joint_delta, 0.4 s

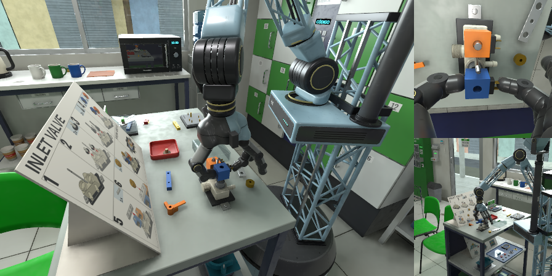R joints -10 34 50 116 -29 51 -127, 407 418 83, -11 -6 -99, -92 -38 12, 42, tips 0 -35 158, 30 94 176, 0 30 160, -30 94 176. Torso joints 492. Camera 445 834 427, 2 -86 -50, -100 -4 2

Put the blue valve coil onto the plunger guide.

R493508492503491490507485t500504498i500500500m500493498r500500500
